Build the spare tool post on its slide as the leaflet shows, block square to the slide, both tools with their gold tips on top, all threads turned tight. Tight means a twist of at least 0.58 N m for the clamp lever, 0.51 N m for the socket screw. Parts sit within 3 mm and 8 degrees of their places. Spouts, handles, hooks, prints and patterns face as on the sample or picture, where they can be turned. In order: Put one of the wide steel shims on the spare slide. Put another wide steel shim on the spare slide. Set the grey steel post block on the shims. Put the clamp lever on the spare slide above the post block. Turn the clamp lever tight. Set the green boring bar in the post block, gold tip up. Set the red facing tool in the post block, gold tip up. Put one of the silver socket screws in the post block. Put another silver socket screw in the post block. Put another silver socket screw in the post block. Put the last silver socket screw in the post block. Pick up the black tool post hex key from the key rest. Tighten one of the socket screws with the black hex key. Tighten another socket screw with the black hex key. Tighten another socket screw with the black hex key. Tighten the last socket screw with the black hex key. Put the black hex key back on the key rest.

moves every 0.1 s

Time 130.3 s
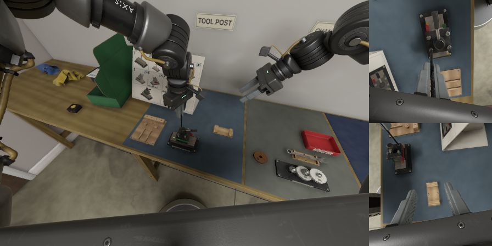C552 R560584350444582514524500597050e642542300 L498601339500600500424500435004e451498308 E496551

L503500502500557500500
L502500501500536500500
L501500500501514500500
hold
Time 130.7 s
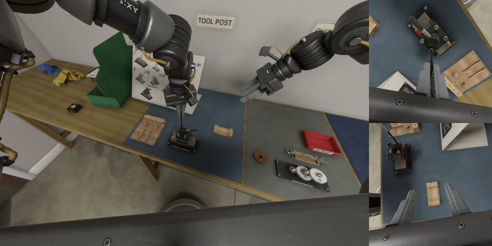C552 R560584350444582514524500597050e642543300 L499601340500600500404500473004e454497306 E496551

L499500500500500500500
hold
L500497500
L499493500500496500500
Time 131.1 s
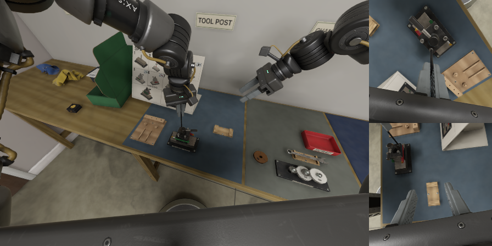C552 R560584350444582514524500597050e642543299 L499600340500600500404500473004e453496306 E496551

L498494499500476500500
L497498498500453500500
L497500497500441500500
L496500497500439500500
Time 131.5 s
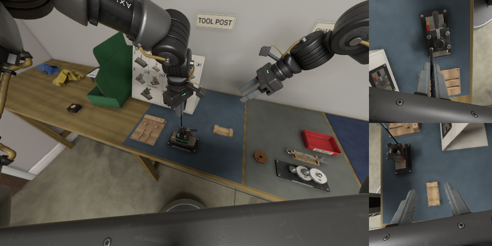C552 R560584350444582514524500597050e642543300 L498599339500600500441500419004e450498308 E496551

L498500496500439500500
L499500495500438500500
L500500495500438500500
L500500496500438500500
